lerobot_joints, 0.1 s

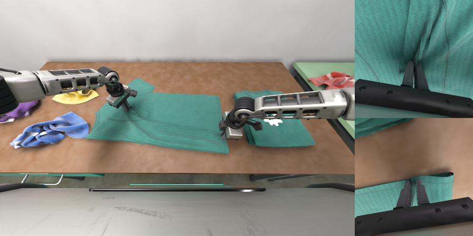R joints 76 52 -116 113 -114 61 -18, 336 -220 818, -2 0 -100, -100 6 2, 13. L joints 74 41 -104 73 -96 63 -80, 496 275 822, -1 1 -100, -90 43 1, 5. Torso joints 481. Base. Head 0 58. Camera 109 0 1339, 53 0 -85, 0 -100 0
{"right_j1.pos": 75.9, "right_j2.pos": 51.7, "right_j3.pos": -116.4, "right_j4.pos": 112.8, "right_j5.pos": -113.9, "right_j6.pos": 60.7, "right_j7.pos": -17.5, "right_grip.pos": 12, "left_j1.pos": 73.6, "left_j2.pos": 41.1, "left_j3.pos": -103.8, "left_j4.pos": 73.2, "left_j5.pos": -95.6, "left_j6.pos": 63.5, "left_j7.pos": -80.3, "left_grip.pos": 4, "t1.pos": 480.7, "forward.pos": 0.0, "left.pos": 0.0, "turn_left.pos": 0.0, "pan.pos": 0.0, "tilt.pos": 57.9}

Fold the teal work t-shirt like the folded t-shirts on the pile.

{"right_j1.pos": 75.6, "right_j2.pos": 51.9, "right_j3.pos": -116.5, "right_j4.pos": 113.2, "right_j5.pos": -114.5, "right_j6.pos": 60.6, "right_j7.pos": -17.1, "right_grip.pos": 6, "left_j1.pos": 73.6, "left_j2.pos": 41.1, "left_j3.pos": -103.8, "left_j4.pos": 73.2, "left_j5.pos": -95.6, "left_j6.pos": 63.5, "left_j7.pos": -80.4, "left_grip.pos": 6, "t1.pos": 480.6, "forward.pos": 0.2, "left.pos": 0.0, "turn_left.pos": 0.0, "pan.pos": -0.1, "tilt.pos": 57.9}
